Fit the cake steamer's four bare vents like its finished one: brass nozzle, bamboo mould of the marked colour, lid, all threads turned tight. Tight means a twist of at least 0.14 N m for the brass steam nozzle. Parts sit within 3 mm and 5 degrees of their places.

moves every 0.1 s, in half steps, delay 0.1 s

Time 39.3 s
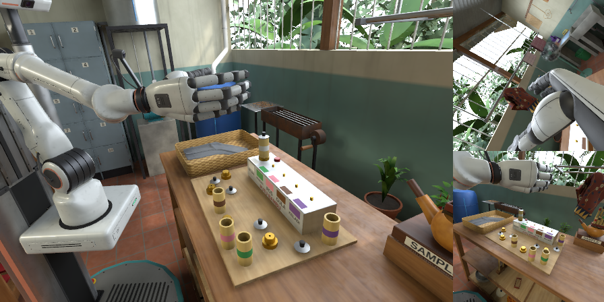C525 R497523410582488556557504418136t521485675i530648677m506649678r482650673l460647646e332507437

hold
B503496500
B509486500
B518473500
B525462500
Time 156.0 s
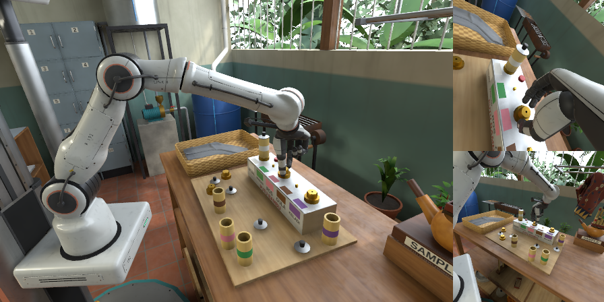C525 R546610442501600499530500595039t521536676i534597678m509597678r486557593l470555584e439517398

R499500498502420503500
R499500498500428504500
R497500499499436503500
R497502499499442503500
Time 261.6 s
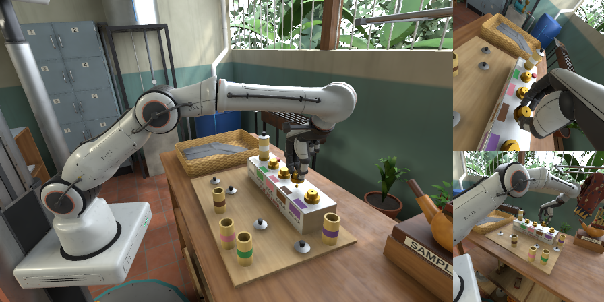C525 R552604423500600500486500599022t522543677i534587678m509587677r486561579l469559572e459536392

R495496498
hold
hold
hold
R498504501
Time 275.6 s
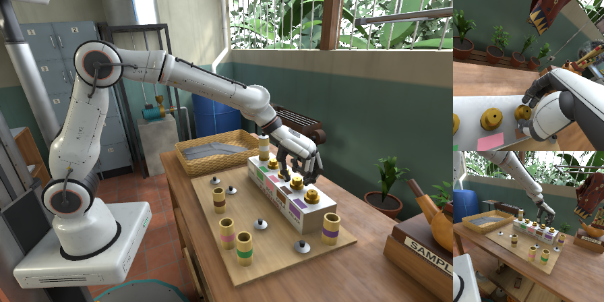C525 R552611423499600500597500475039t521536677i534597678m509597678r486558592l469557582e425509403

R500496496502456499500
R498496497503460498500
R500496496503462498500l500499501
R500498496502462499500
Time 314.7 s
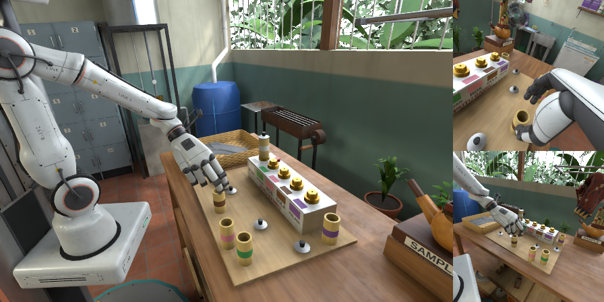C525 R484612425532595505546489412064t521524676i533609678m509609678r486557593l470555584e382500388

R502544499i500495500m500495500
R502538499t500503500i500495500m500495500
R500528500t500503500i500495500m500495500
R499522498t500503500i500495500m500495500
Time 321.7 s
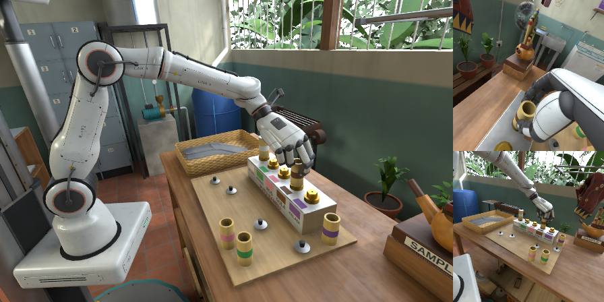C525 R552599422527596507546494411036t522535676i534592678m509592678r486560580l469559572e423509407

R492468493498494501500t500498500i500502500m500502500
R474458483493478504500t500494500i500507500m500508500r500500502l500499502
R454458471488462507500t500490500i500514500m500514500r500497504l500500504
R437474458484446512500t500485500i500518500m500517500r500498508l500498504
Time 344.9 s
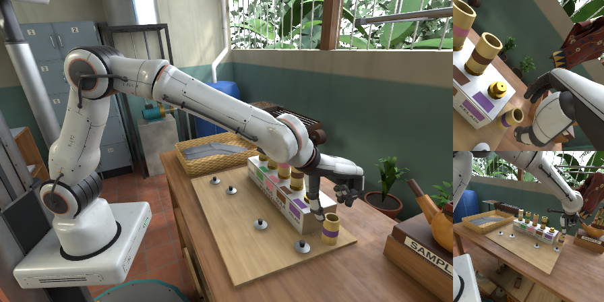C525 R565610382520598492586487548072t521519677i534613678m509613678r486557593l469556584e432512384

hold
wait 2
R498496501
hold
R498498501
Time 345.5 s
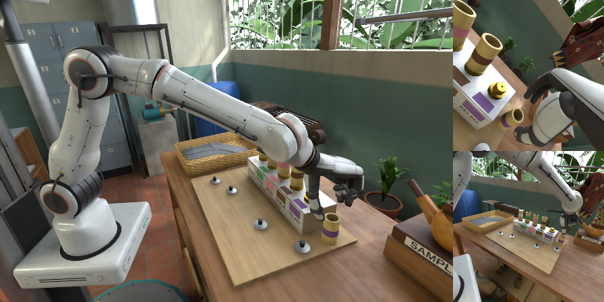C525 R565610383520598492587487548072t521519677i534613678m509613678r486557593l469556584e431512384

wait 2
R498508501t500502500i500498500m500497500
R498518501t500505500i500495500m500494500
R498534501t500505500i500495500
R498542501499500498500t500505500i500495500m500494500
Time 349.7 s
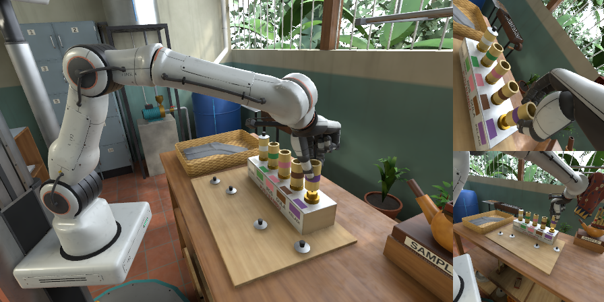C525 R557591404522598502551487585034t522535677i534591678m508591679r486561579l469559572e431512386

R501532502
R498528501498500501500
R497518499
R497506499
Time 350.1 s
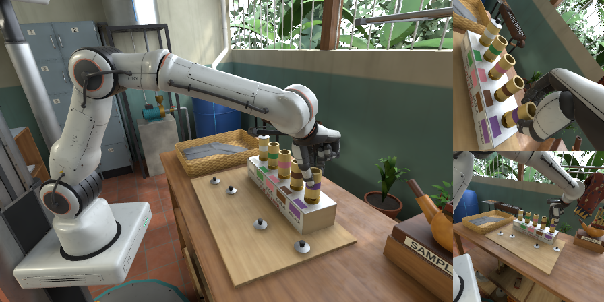C525 R558599404521598500551489585034t522535677i534591678m508591679r486561579l469559572e433513386

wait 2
Rt500512498i499495499m500494498
Rt500504499i500498499m500498499
R497500499500502500500t500499500i500501500m500501500
R497498499t500499500m500501500
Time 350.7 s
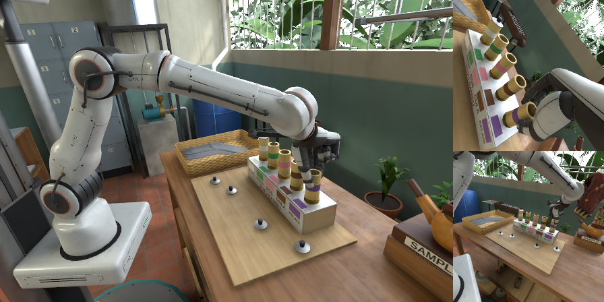C525 R558599404521598500551489585035t522535677i534591678m508591679r486561579l469559572e433513386

R497488499t500498500i500502500m500502500
R496476500500498500500t500498500i500503500m500502500
R488454500t500495500i500507500m500507500r500499502l500499502
R476440498i500508500m500509500l501497504
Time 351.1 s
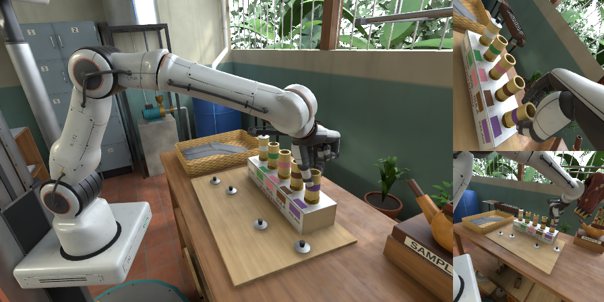C525 R558597404521598500551489585039t522532677i534593678m509593679r486561579l469559572e432512387

R449446495t500499500m500507499r500497509l501497508
R425464494r500498506l501499505
R430480494t500502500l500500503
R454492496r500498505l500500502
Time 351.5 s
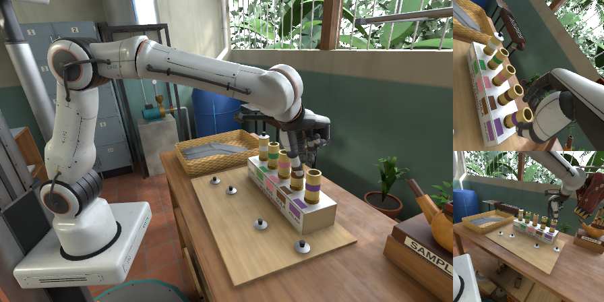C525 R548587403521598500551489585050t521530677i534601678m509602678r486558587l469556579e421507387

R476500498
Rl501500502
Rr500500502l501500502
Rr500501502l501500503
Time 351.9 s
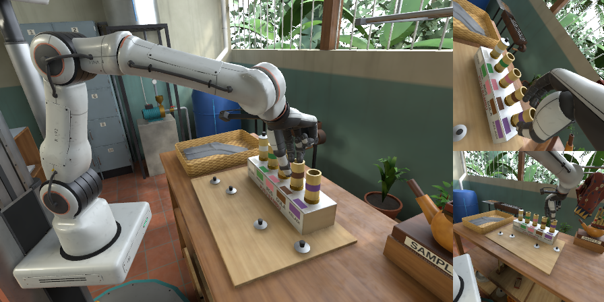C525 R542586403521598500551489585049t522531677i534601678m509602678r486556591l469556581e415505388

Ri500501500l500500502
Rt500495501i499507502m500494497
Rt499481502i495522503m499476482
Rt500467501i492535501m499463456
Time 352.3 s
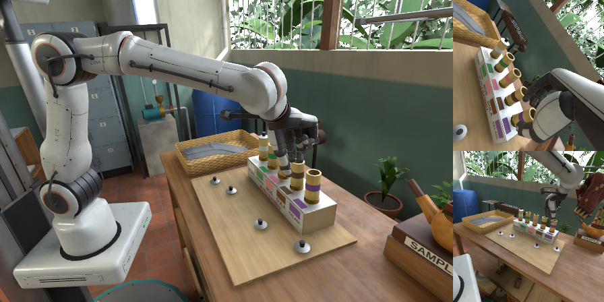C525 R542586403521598500551489585051t521530677i534603679m509601677r486557593l470556584e416505388

Rt501465499i493537497m500468443l501500501
Rt501473497i492524495m501486455
Rt500484497m501497473
Rm501500488
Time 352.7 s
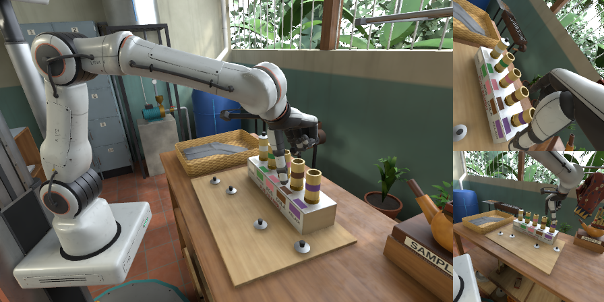C525 R542586403521598500551489585091t522491677i525645678m508562618r486557593l470556584e416505388

Rm501500494
Ri500501500
Rm500500499
Rt500507502i500491502
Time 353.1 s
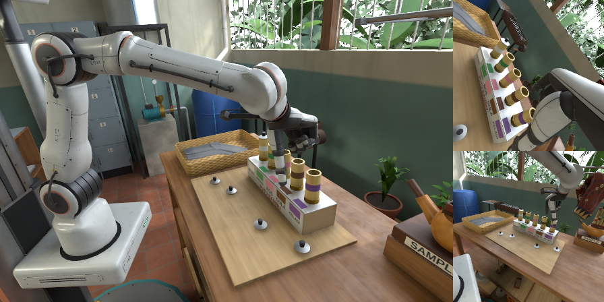C525 R542586403521598500551489585100t521484675i522649676m509562606r486557593l470556585e416505388

R495502498t500513502i500488502
R490506499501498497500t500516501i500488500
R487510498501496497500i500495498
R483512498499496498500t500509499
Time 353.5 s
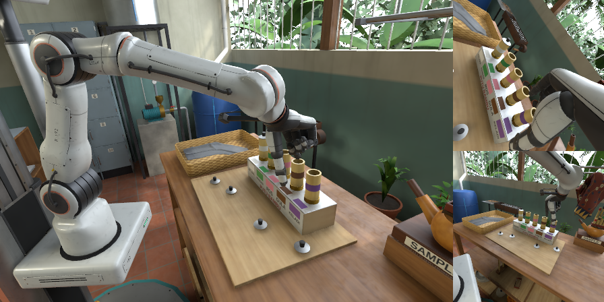C525 R541587403522598500550489586077t522499677i522632680m509562606r486557593l470556585e415505388

R477520497499496498500t500510500i500495499
R473526497501494497500t500513500i500489500
R469530497501490497500t500512500i500487500
R467534498498488497500t500510500i500487500
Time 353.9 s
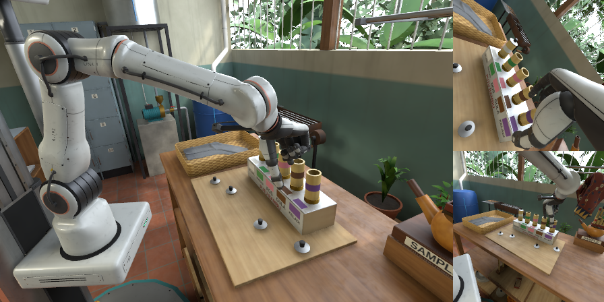C525 R536592402523597501546488588059t522512677i522623678m509562606r486557593l470556585e413504388

R464536497498488497500t500509496i500488492
R463540496500486496500t500509489i500488485
R465540495499486494500t500510484i501489480
R469542497497486495500i500497491
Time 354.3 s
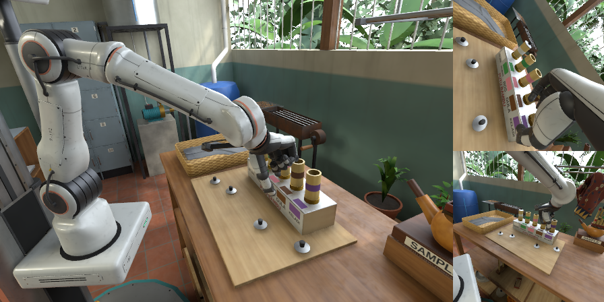C525 R529601402527596503537487592037t522525670i522605666m509562606r486557593l470556585e410503388

R469544499498486497500t501504490i501498493
R473548497498486497500t502506493i501496497
R477548497500488496500t501502495i501498497
R480548497498488497500t502500498
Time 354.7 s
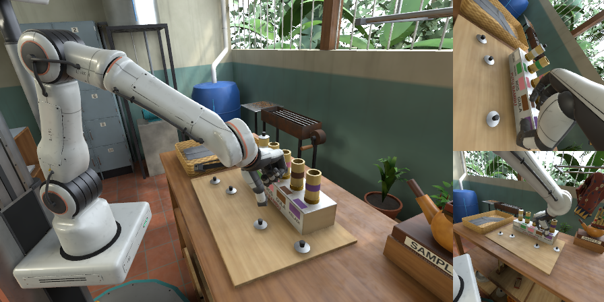C525 R523612402532595504525487596026t523533655i524600656m509562606r486557593l470556585e411503387

R483550498498488497500
R487546498498492497500t500499500
R492542498499496498500
R495536498499496498500
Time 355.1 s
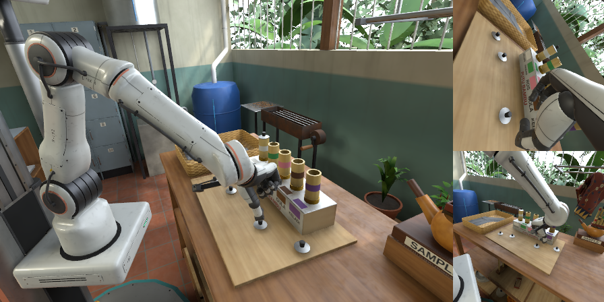C525 R520621401534594505519488597029t524531655i524601656m509562606r486557593l470556585e414504386

R496530500
R497524499
R497514499
R497510499
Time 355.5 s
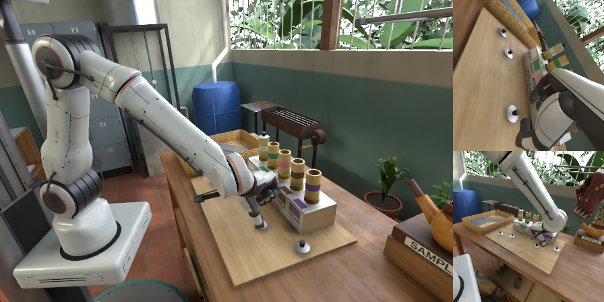C525 R520628401534594505517488598029t524531655i524601656m509562606r486557593l470556585e418506385

hold
hold
R500498500
hold
R498500501t500506500i500497500
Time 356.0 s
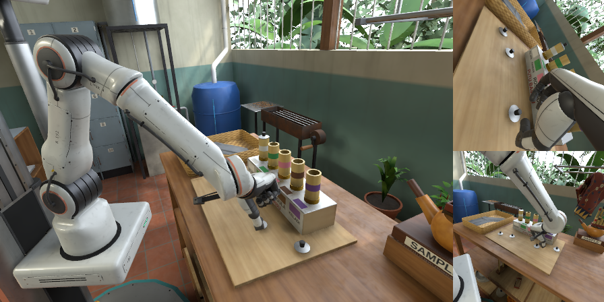C525 R520629401534594505517488598029t524531655i524601656m509562606r486557593l470556585e419506384

R497508499t500508500i500495500
R497520499
R499530498i500495500
R498532501500502500500t500502500i500495500
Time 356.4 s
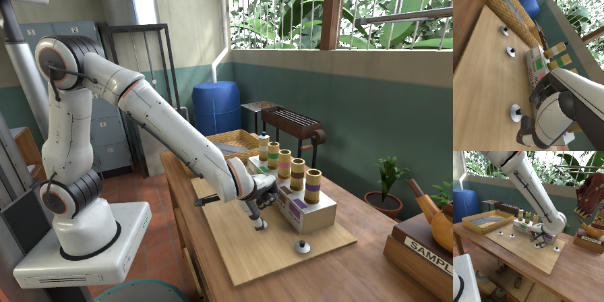C525 R520631401534594505517488598020t524538655i524597656m509562606r486557593l470556585e420507384

R498528501i500495500
R498518501t501502500i501495500
R497508499t501502500i501495500
Rt501503500i501495500
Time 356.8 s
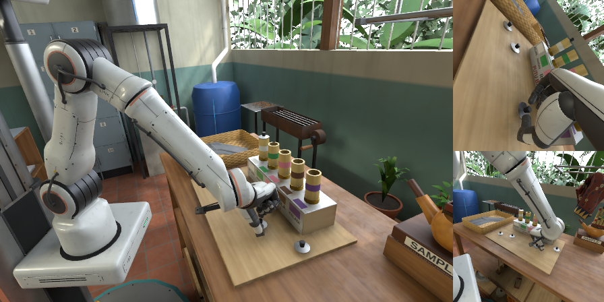C525 R520638401534594505518488598015t524541655i524591657m509562606r486557593l470556585e424509383

Rt500503500i500495500
Rt500503500i500495500
Rt500503500i500495500
Rt500503501i500498500
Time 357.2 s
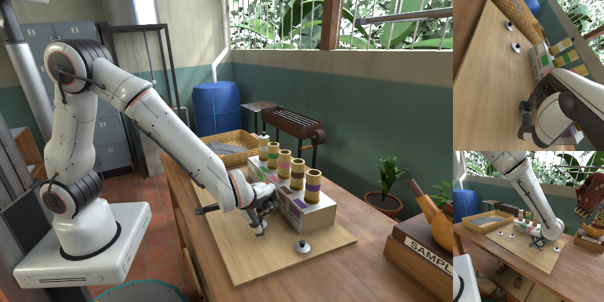C525 R520638401534594505518488598008t524544654i525586657m509562606r486557593l470556585e424509383

Rt500504500i500500499
Rt501504500
Rt501504500
Rt501503500
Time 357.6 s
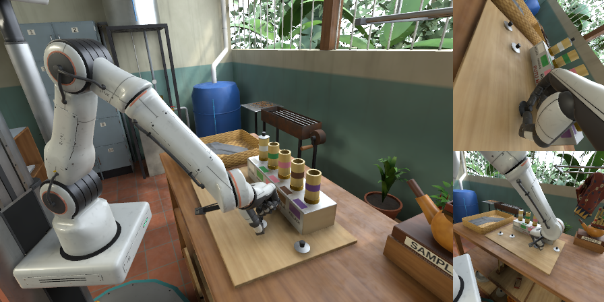C525 R520638401534594505518488598004t524548654i525585657m509562606r486557593l470556585e424509383

Rt500503500
Rt500503501
hold
Rt500499500i500498499m500500499
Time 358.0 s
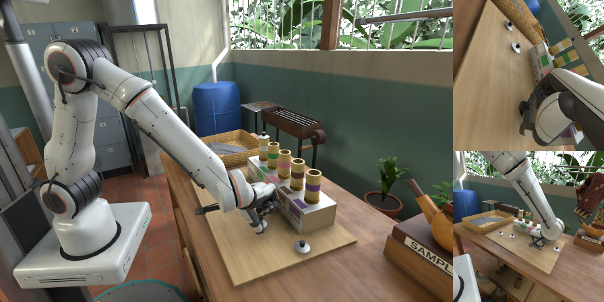C525 R520638401534594505518488598001t524551654i525586657m509562606r486557593l470556585e424509383

Rt501500499i501495498m500500496r499501497l500500497
Rt501502498i501493497m500499495r500500496
Ri501495498m500500495r500500496l501500496
Rt501505498i501495498m500500495r500500496l501501496
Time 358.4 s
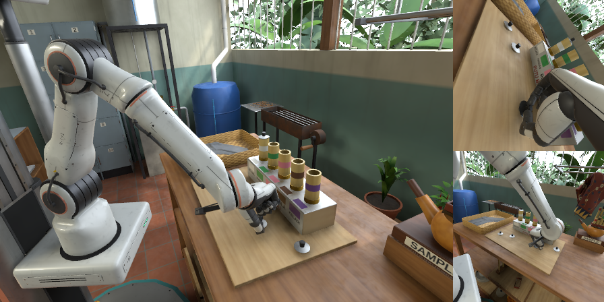C525 R520638402534594505518488598000t524551654i526584656m509562602r486557591l470556582e424509383

Rt500503499i500497499m500500495r500500496
Rt500501500i500499500m500500496r500501496l500501497
Rm500500496r500501496l500501497
Rm500501498
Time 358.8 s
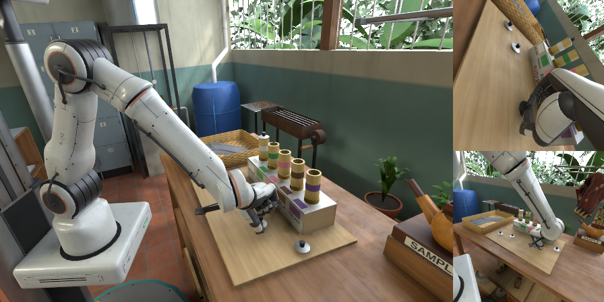C525 R520638401534594505518488598000t524551653i525584656m509561596r486557586l470557578e424509383

R499486498r499502499
R499468498
R500446500
R498428501
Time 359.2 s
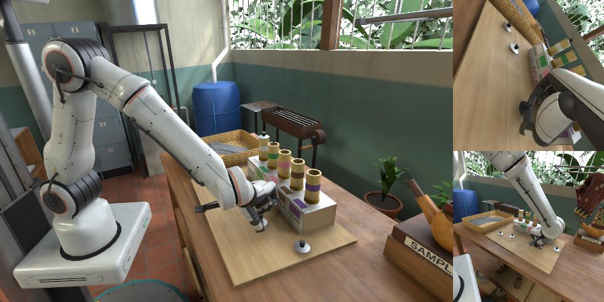C525 R520633401534594505518488598001t524551654i525584656m509562594r486559584l470558576e420507384

R502410503t501502499i501497499
R510396506
R526394517r500500499
R541400527t500503499i500497499m500501498r500501498l500500499
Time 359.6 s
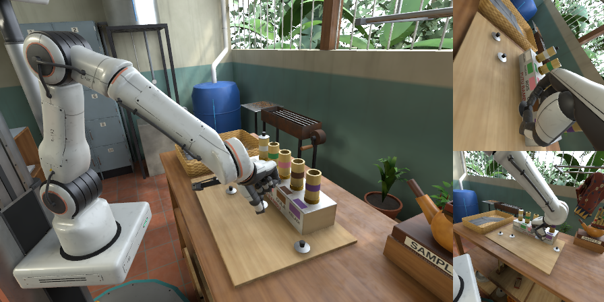C525 R521616402534594505518488598001t525551654i526584656m509562594r486559584l470558576e412504386

R557412536t500504499i500496499m500501497r500501497l500501498
R569420544t500505498i500496498m500501497l500501497
R576430549i501495498m500501497r500501497
R579438550
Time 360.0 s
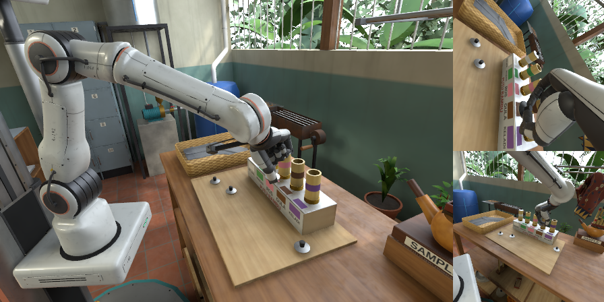C525 R533597410533594505518489598001t524551654i525583657m509563591r486560582l469559574e414504388

R577450551t501505498
R573462548r499501499
R552490535
R525518516
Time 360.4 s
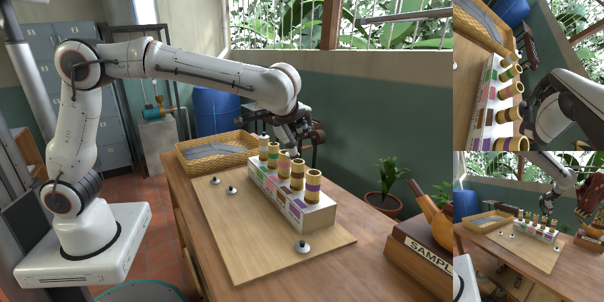C525 R550585421532595504518489598001t525551654i526583656m509564589r486561580l469559573e426509390

R509518504
hold
hold
R496500498t500503500i500497499
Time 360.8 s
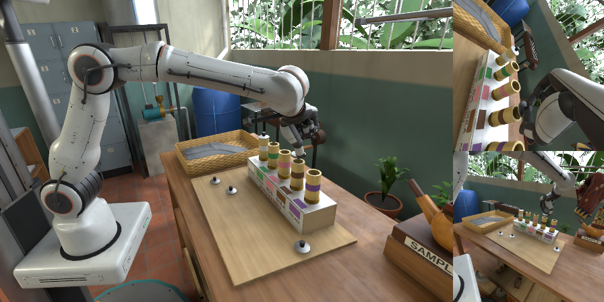C525 R554588423533594505518489598001t525551654i526583656m509564589r485561580l469559573e430511391

Rt500502500i500498499m500499502r500499502l501500501
R499504498m500499503r500499503l501499502
R498510497m500499504r500499503l501499503
R498518497r500499502
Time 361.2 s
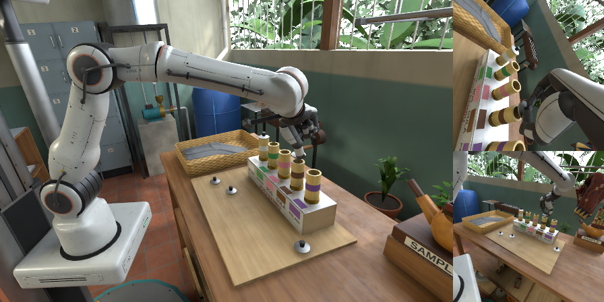C525 R554589423534594505518488598001t524551655i525584657m509563591r486560581l469559574e430511391

R500520496
R498518497
R496514498
R497506499
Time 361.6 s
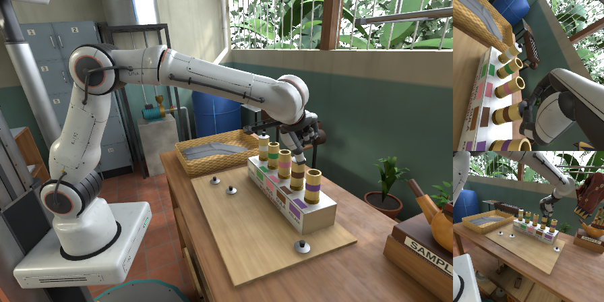C525 R554593422534594505518488598001t524551655i525584657m509563594r486559583l469558576e431511390

Rm500500501r500500501l501500501
Rt501503499i501496498l501500500
Ri501495498m500500499r500501499l501500499
R497502499i501496498m500500498r500501498l500500498
Rt500501500i500499500m500500499r500500499l500500499
Rt500499500i500501500m500500501r500499501l500500501
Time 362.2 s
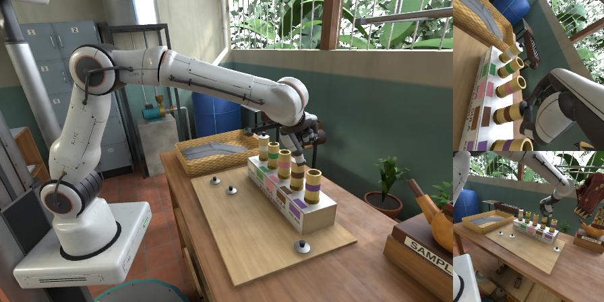C525 R554594422534594505518488598000t524552653i526584657m509563593r486560582l469558575e431511390

Rt500498500i500502500
R497500499500502500500t500497500i500502500
R496486500500500500500t500497501i499503500
R490472503500496500500t500493501i499505500m500500501r500500501l500500501
R473468513499492498500t500488502i499510500m500499506r500498504l500500502
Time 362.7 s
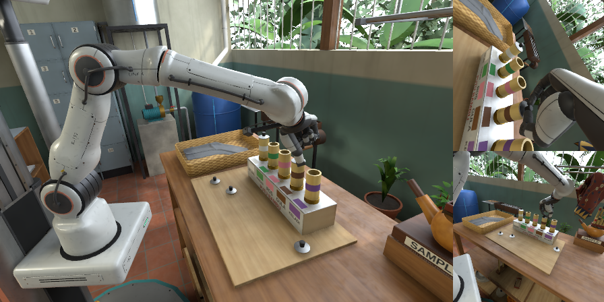C525 R554593422533594505519488598004t524549653i525587657m509563594r486559584l469558576e430511391

R449478524497488499500t499485501i498513500m500499508r500499507
R427506537496482500500t500488502i499510500m500499508r500499506l500500502
R413536545496474500500m500500505r500501504l500500502
R406558549496468500500t500497500m500500503r500500503l500500502
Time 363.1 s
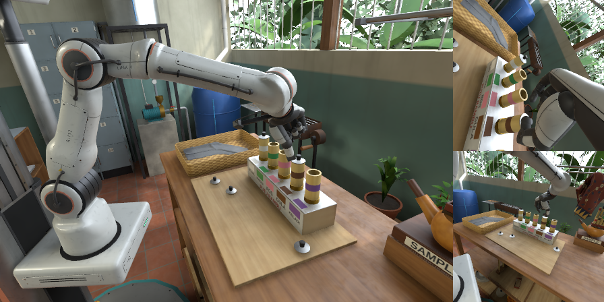C525 R544590428534594506509490599025t523534655i523600657m509562602r486557590l469558578e423508392

R407562546494466501500l501500502
R407564546494464501500r500499502l501500502
R407564546494462501500m500500501l501500502
R405566547497462502500
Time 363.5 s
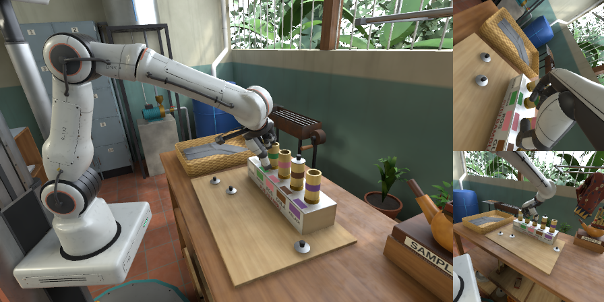C525 R521605440533594511481496598029t523531655i523601657m509562605r486557593l469558581e416505395

R406566549497466502500l500499502
R416568543496470500500
R427572537497474499500
R451566523498484501500l501499501
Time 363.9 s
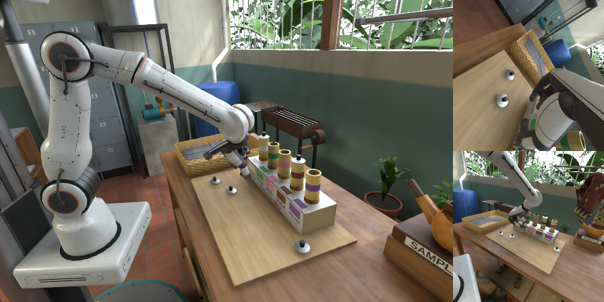C525 R504618449531594515460499591029t523531655i523601657m509562605r486557594l469557583e414504397

R475550509501492502500
R489528501501496502500l501499501
hold
hold
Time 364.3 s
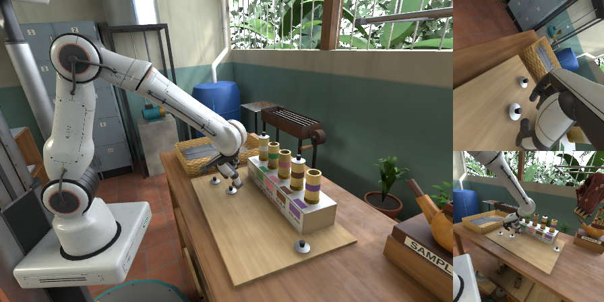C525 R497629453530594516452500588029t523531655i523601657m509562605r486557594l470556584e417505399

hold
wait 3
R501498497
hold
hold
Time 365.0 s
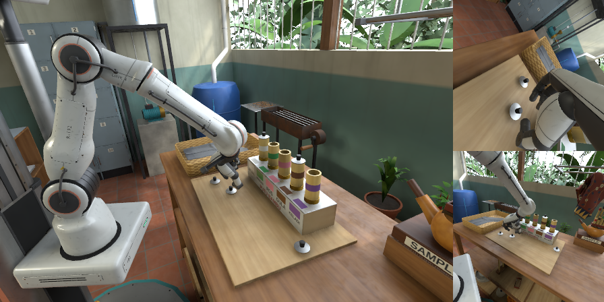C525 R497629453529594516452500588029t523531655i523601657m509562605r486557594l470556584e417505399

hold
R497510499t500505500i500495500
R497520499
R498528501i500495500
R498530501t501505500i501495500
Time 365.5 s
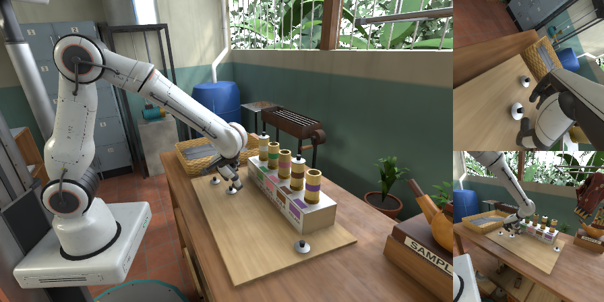C525 R497632453529594516452500588024t523535655i524598657m509562605r486557594l470556584e419506399

R497528499i501495500
R499520498i501495500
Rt500502500i500495500
R499500498t500502500i500495500
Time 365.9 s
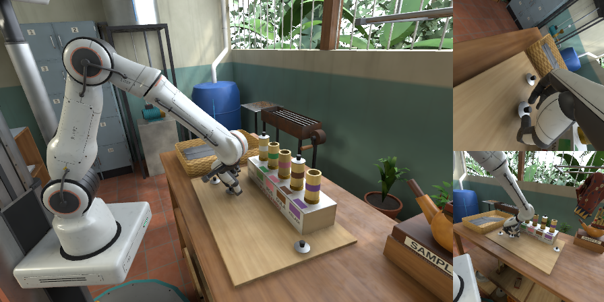C525 R497638453529594516452500588016t524539655i525592657m509562605r486557594l470556584e422508400

R499500498499500498500t500503500i500495500
Rt500504500i501495500
Rt500504499i501495500
R498500497t500504499i500495500
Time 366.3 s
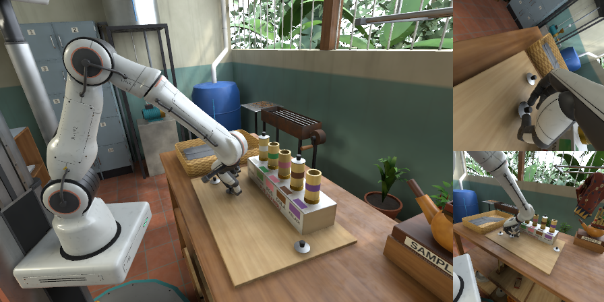C525 R497638453530594516452500588010t524542655i525586656m509562605r486557594l470556584e422508400

Rt500504500i500495501
Rt500499500i500495500
Ri500495500
R499502498i500495500
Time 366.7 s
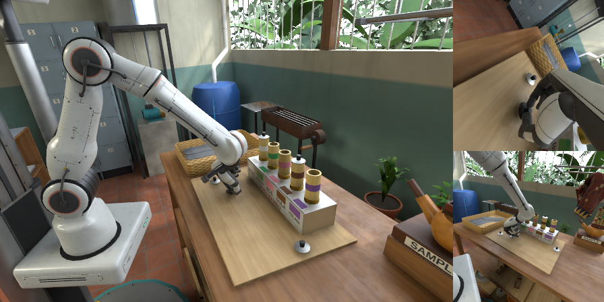C525 R497638453530594516452500588005t524545655i526580656m509562605r486557594l470556584e422507400

Ri500496501
Ri500496501
Rt500504499i500499500
Rt501507498i501498498m499500498r500501498l500500499
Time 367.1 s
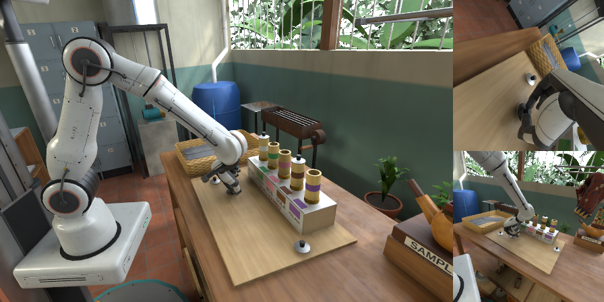C525 R497637453530594516452500588005t524542655i526577657m509562605r486557594l470556584e422507400

Rt501509497i501496497m500499495r500500496l501500496
Rt501508498r500500496
Rt501508498i501495498m500500495r500500496l501501496
Rm500500495r500500496l501501496
